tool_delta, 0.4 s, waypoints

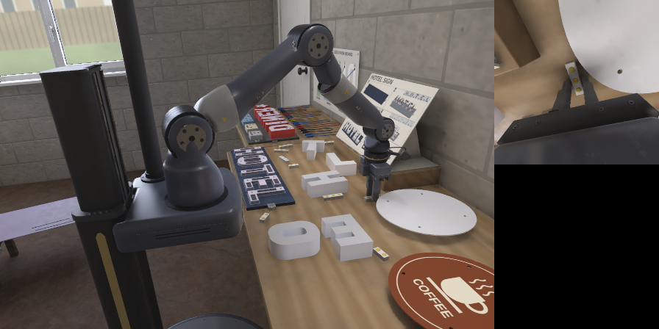R 364 522 938, -1 100 0, 14 0 -99, 24. Base. Camera 540, -3 38 92, 100 7 0

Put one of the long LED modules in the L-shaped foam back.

R500500501501501500484 B500500500
